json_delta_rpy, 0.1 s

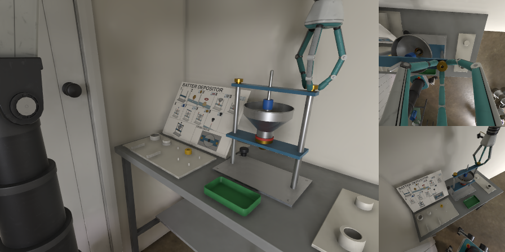R 439 -555 322, 0 0 -100, -77 -64 0, 24, tips 0 -18 199, 16 9 199, -16 10 199. Base. Camera -224 -468 402, 88 36 -32, 38 -93 0

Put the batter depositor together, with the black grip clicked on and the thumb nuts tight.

{"arm": {"grip": 0.05, "thumb": {"thumb_x": 0.0, "thumb_y": -6.1, "thumb_z": 2.0}, "index": {"index_x": 7.3, "index_y": 4.3, "index_z": 3.0}, "middle": {"middle_x": -7.3, "middle_y": 5.0, "middle_z": 3.1}}}
